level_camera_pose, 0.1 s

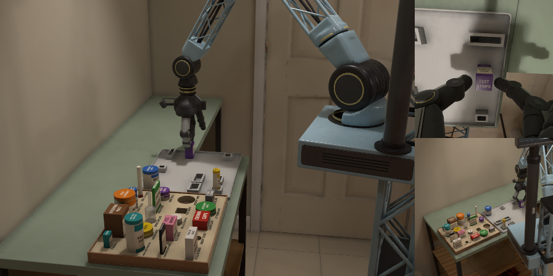R -72 646 1735, 1 100 0, 17 0 99, 38, tips 0 -33 175, 30 122 159, 0 28 177, -30 124 158. Camera 717, 0 34 94, 100 1 0
R482661684501600500517500599038t500500500i500500500m500500500r500500500

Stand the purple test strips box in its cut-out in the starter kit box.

R482662684501600500517500599039t500499501i500502498m500502501r500501499
